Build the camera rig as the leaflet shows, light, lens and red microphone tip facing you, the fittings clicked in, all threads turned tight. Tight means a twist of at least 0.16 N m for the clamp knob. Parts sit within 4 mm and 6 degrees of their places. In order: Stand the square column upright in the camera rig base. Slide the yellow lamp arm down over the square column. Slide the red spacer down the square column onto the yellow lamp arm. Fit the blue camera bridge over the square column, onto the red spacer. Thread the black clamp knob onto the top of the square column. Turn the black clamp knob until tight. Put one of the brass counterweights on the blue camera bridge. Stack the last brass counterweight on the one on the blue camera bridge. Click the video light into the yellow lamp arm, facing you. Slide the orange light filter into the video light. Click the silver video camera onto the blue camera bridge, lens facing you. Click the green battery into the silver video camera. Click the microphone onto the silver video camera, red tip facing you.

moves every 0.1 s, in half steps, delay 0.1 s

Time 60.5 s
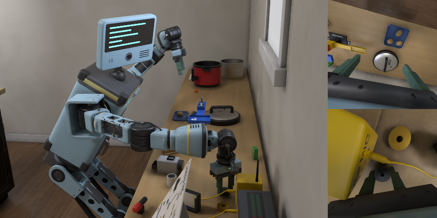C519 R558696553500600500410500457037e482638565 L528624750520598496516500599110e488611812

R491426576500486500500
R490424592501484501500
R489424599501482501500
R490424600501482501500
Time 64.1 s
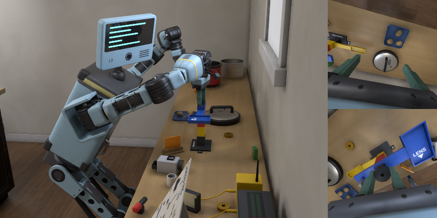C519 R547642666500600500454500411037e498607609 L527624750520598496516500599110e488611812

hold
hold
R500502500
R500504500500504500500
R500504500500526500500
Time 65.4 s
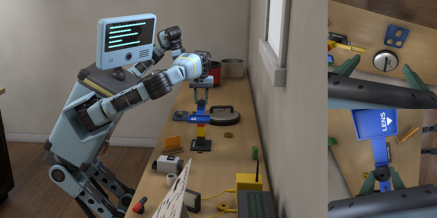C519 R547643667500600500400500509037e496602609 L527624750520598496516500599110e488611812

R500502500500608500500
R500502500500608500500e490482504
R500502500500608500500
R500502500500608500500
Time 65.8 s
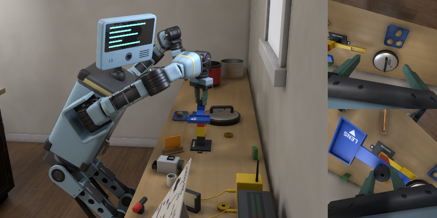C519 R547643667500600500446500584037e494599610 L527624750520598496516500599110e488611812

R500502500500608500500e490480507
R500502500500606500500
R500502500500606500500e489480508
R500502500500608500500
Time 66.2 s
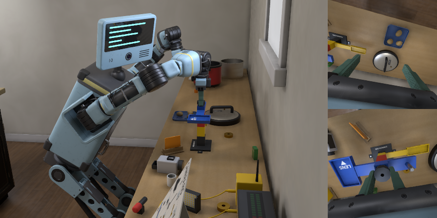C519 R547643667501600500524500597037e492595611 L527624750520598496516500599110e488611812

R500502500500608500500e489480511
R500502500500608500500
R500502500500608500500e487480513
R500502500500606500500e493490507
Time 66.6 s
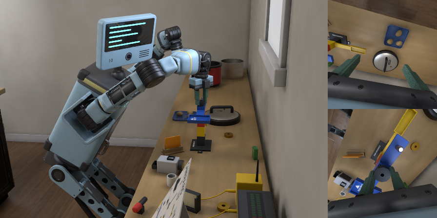C519 R547643667501600500581499558037e490591614 L527624750520598496516500599110e488611812

R500502500500602500500
R500502500500588500500e504506496
R500502500500570500500e511518489
R500502500500540500500
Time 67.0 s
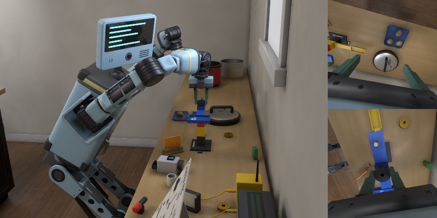C519 R547644667501600500598499481036e489589615 L527624750520598496516500599110e488611812

R500502500500514500500
hold
hold
R500502500500500500516
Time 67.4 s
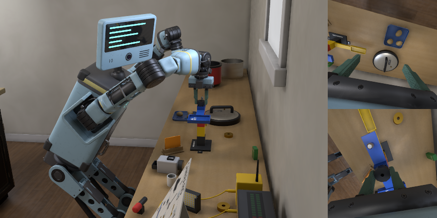C519 R547644667501600500595499469037e490591614 L527624750520598496516500599110e488611812

hold
R500502500
hold
R500498500500486500500
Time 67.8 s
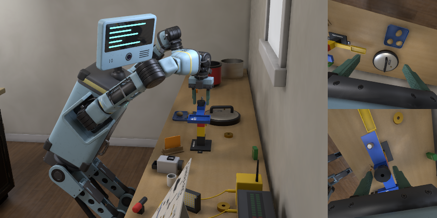C519 R547644667501600500595499469053e490591614 L527624750520598496516500599110e488611812

R500498500500462500500
R500500500500436500500
R500500500500410500500
R501500499500396500500e511518492
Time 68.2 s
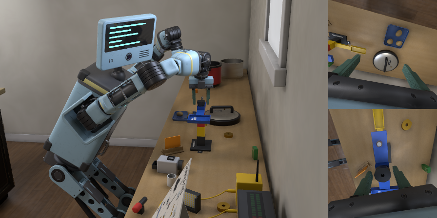C519 R547644667501600500600499505053e491593612 L527624750520598496516500599110e488611812

R500500500500392500500
R500500500500390500500
R500500500500390500500e510516496
R500500500500392500500
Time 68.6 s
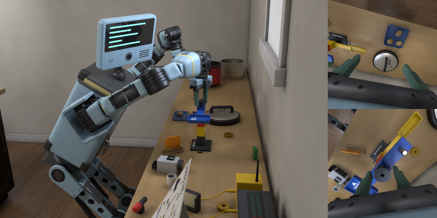C519 R547644667500600500565499576053e494598610 L527624750520598496516500599110e488611812

R500500500500392500500
R500500500497390500500e507516499
R500500500499390499500
R500500500500390500500e507512499
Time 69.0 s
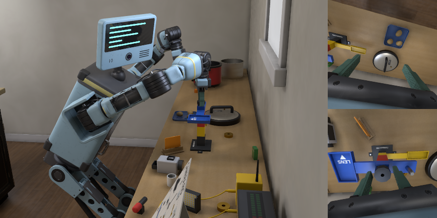C519 R547644667500600500499500600053e495601610 L528624750520598496516500599110e488611812

R501500499500392500500
R500500500500392500500
R500500500499390501500e507516501
R500500500497390500500
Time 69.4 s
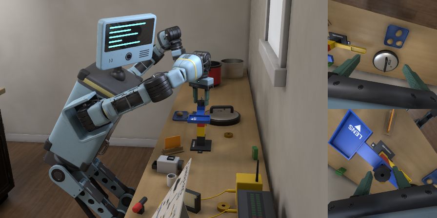C519 R547644667500600501419500559053e497605609 L527624750520598496516500599110e488611812

R500500503500392500500e504510501
R500500500500392500500
R500500500500390500500
R500500500500390500500e504512499
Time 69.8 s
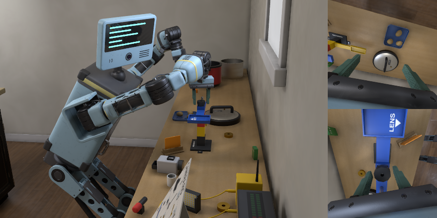C519 R547644667500600500402500481053e498608609 L527624750520598496516500599110e488611812

R500500500500390500500
R500500500499392499500e503506500
R500502500500392500500
R500500500500400500500e500498500
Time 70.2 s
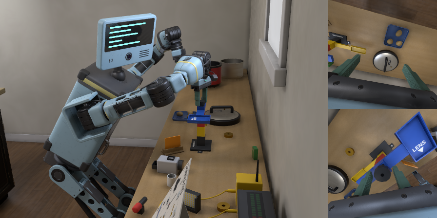C519 R547644667501600500447500415053e499610609 L527624750520598496516500599110e488611812

R500500500500416500500e496486501
R500498500499442499481
R500500500500472500500
hold
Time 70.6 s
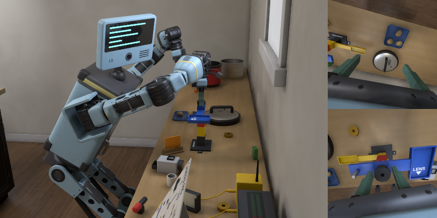C519 R547644667501600500499500400042e499609609 L527624750520598496516500599110e488611812

hold
R500502500500512500500
R500502500500536500493
R500502500500564500504e496492499
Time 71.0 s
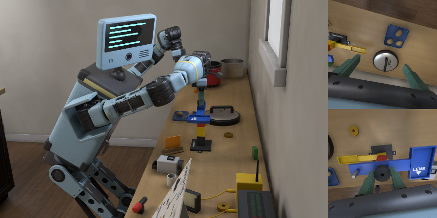C519 R547644667500600500497500400038e499609609 L527624750520598496516500599110e488611812

R500502500500586500500
R500502500500598500500
R500502500500604500500e494486500
R500502500500604500500
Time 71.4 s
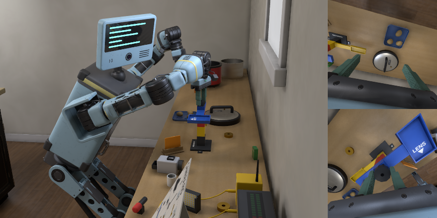C519 R547644667500600500441500419038e498608609 L527624750520598496516500599110e488611812

R500502500500604500500
R500502500500604500500e492484500
R500504500501604499500
R500504500500604500500
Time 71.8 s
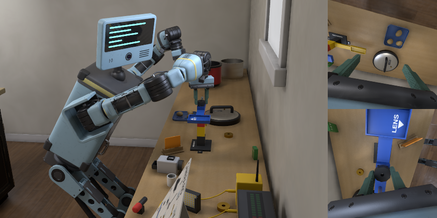C519 R547644667500600500400500494038e497604609 L527625750520598496516500599110e488611812

R500504500500604500500e493486501
R500504500500602500500
R500504500500604500500
R500504500500604500500e492484503
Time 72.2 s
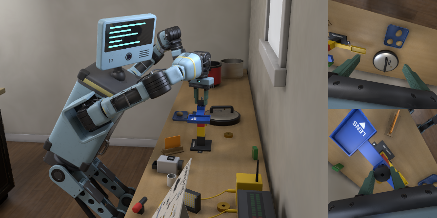C519 R547644667500600500425500566038e495601610 L527624750520598496516500599110e488611812

R500504500500604500500
R500504500500604500500e490482504
R500504500500602500500
R500504500500602500500
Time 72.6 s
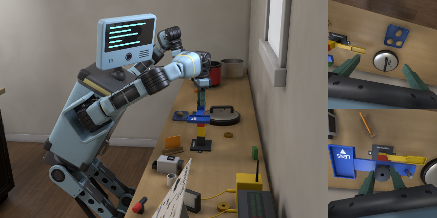C519 R547644667500600500484500599038e494598610 L527624750520598496516500599110e488611812

R500504500500604500500e490478510
R500504500499604501500
R500504500499604501500
R500504500500604500500
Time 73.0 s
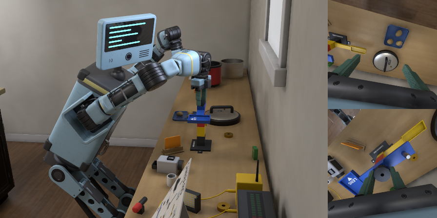C519 R547644667500600500566499575038e491594612 L527624750520598496516500599110e488611812

R500504500500604500500
R499504501499604501500
R499504501499604501500
R500504500500594500500e497496503
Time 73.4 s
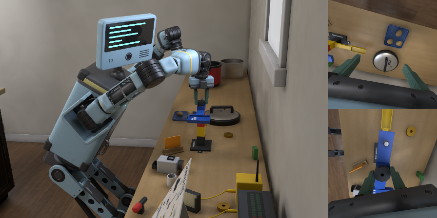C519 R547644667501600500599499517038e490591613 L527624750520598496516500599110e488611812

R500504500500578500500
R500504500499556501500
R499504501499526501500
hold
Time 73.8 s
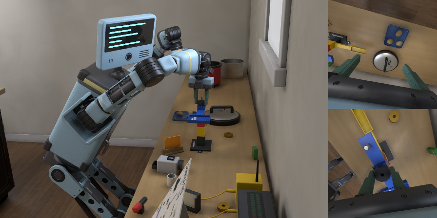C519 R547644667501600500590499457038e489590614 L527624750520598496516500599110e488611812

hold
R500504500500500500515
hold
hold
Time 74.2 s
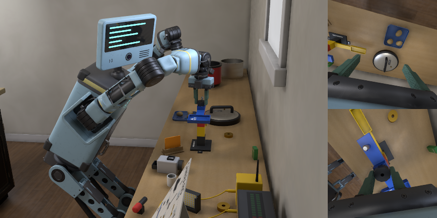C519 R547644667501600500590499456038e489589614 L527624750520598496516500599110e488611812

hold
R499498501500496500500
R499498501500474500500
R500498500500448500500
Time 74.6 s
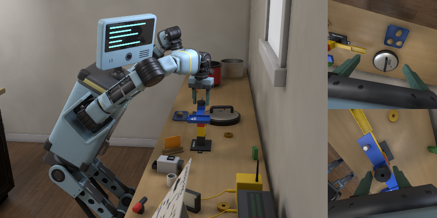C519 R547644667501600500590499457053e489590614 L527624750520598496516500599110e488611812

R501500499500424500500
R500500500500406500500
R500500500499396501500e511520492
R500500500499394501500
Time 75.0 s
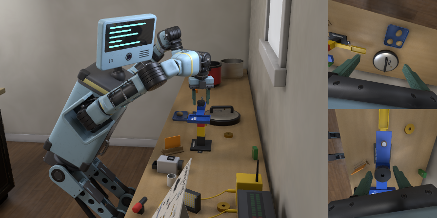C519 R547644667501600500598499519053e491594612 L527624750520598496516500599110e488611812

R500500500500394500500
R500502500500394500500e509516492
R500500500500394500500
R500498500500396500500
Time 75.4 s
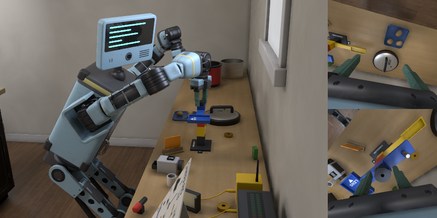C519 R547644667501600500555500584053e494598610 L528624750520598496516500599110e488611812

R501500499499396501500e507516499
R500500500500394500500
R499500501500394500500
R500500500500394500500e507514499
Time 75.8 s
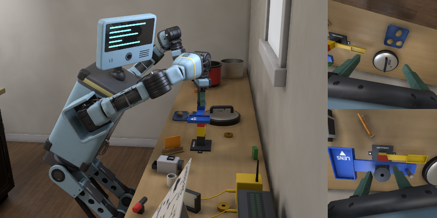C519 R547644667500600500489500599053e495601609 L528625750520598496516500599110e488611812

R500500500500394500500
R500500500499394499500e506510500
R500502500499396499500
R500500500499396501500
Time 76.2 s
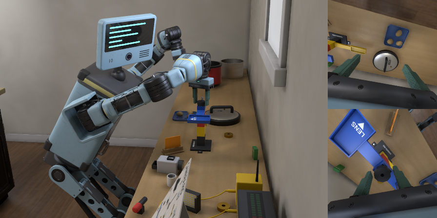C519 R547644667501600500415501553053e497605609 L527624750520598496516500599110e488611812

R500500500499394501500e504510501
R500500500500394500500
R500500500500394500500
R500500500500394500500e504508501
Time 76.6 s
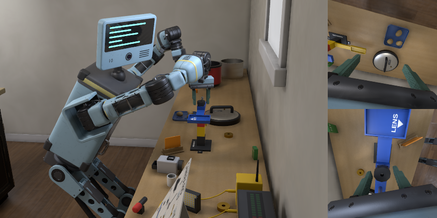C519 R547644667500600500403500477053e498607609 L527624750520598496516500599110e488611812

R500500500500394500500
R500500500499394499500
R500502500500396500500e501500501
R500500500500396500500e497490500
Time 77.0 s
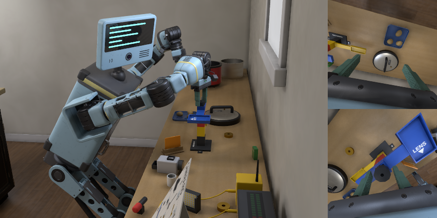C519 R547644667500600500441500420053e499610609 L527624750520598496516500599110e488611812

R501498499500394500500
R500500500500396500500e503506500
R500502500500410500500
R500500500499430499480
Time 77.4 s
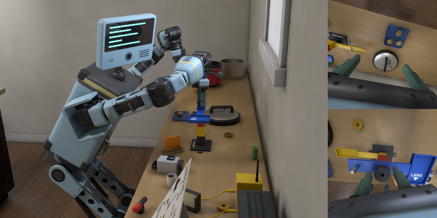C519 R547644667500600500523500403053e499610609 L527624750520598496516500599110e488611812

R500500500500460500500
R500500500500486500500
R500500500
R500500500500504500500
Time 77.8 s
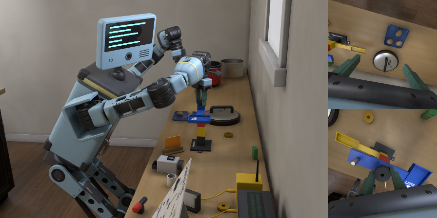C519 R547644667501600500547500412039e500611609 L527624750520598496516500599110e488611812

R500500500500524500493
R500502500500550500504e496492499
R500502500500576500500
R500502500500596500500e494486500
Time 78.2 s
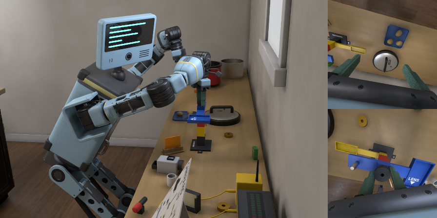C519 R547644667501600500523500403039e499610609 L527624750520598496516500599110e488611812

R500502500500604500500
R500502500500606500500
R500502500500606500500e494492497
R500502500500606500500
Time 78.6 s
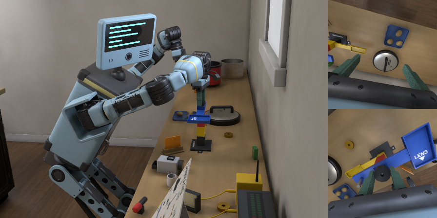C519 R547644667500600500448500415039e498608609 L527624750520598496516500599110e488611812

R500502500500606500500e494488500
R500502500500606500500
R500502500500606500500e492484500
R500502500500606500500
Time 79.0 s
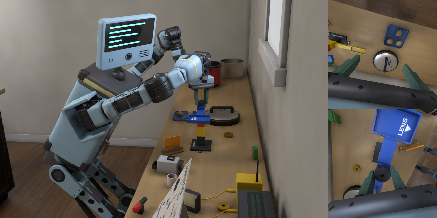C519 R547644667500600500403500478039e497606609 L527624750520598496516500599110e488611812

R500502500500606500500e492484500
R500502500500606500500
R500502500500606500500
R500502500500606500500e492482503
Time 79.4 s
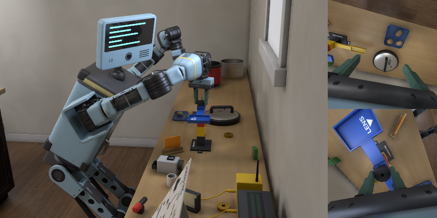C519 R547644667500600500416500554039e496602609 L527624750520598496516500599110e488611812

R500504500500606500500
R500504500500606500500
R500504500500606500500e489480506
R500504500500606500500
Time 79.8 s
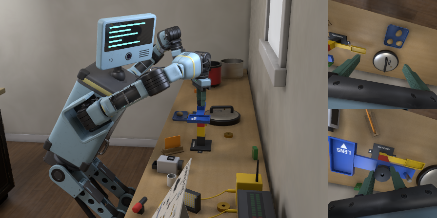C519 R547644667500600500480500598039e494599610 L527624750520598496516500599110e488611812

R500504500500606500500
R500504500500604500500e491482508
R500504500500604500500
R499504501499606501500
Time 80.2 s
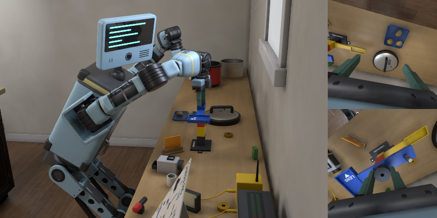C519 R547644667500600501548499588039e492594611 L527624750520598496516500599110e488611812

R500504500499606501500e489480514
R500504500500606500500
R500504500500604500500e496494504
R500504500499600501500
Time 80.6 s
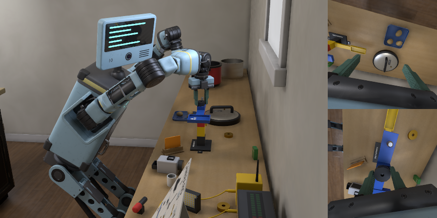C519 R547644667501600500598499517039e489590614 L527624750520598496516500599110e488611812

R500504500499588501500e501502501
R499504501500572500500
R499504501500544500500
hold
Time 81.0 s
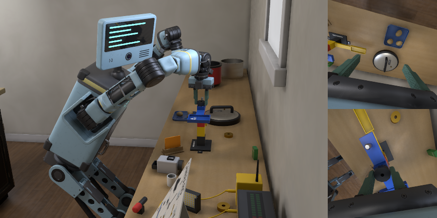C519 R547644667501600500591499458039e489590614 L527624750520598496516500599110e488611812

R500504500
hold
R500504500499500501514
hold
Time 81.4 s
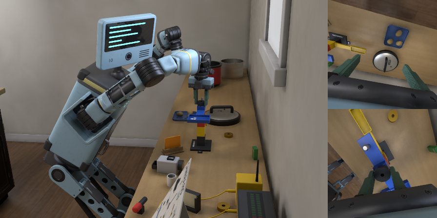C519 R547644667501600500590499456039e489590614 L527624750520598496516500599110e488611812

hold
hold
R499498501500498500500
R499498501500478500500
R500498500500452500500
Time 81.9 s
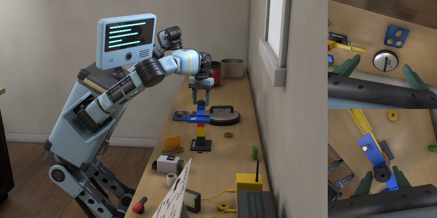C519 R547645667500600500590500456053e489590614 L527624750520598496516500599110e488611812

R501500499500426500500
R500500500500408500500
R500500500500398500500e510518490
R500500500500396500500
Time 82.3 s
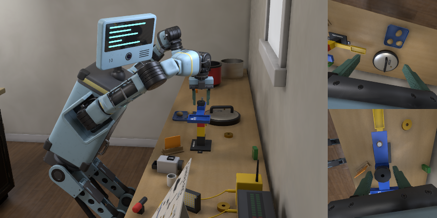C519 R547644667501600500600499496053e491593612 L527624750520598496516500599110e488611812

R500500500500396500500e510516493
R500500500500396500500
R500500500500396500500
R500502500499396501500e508518497
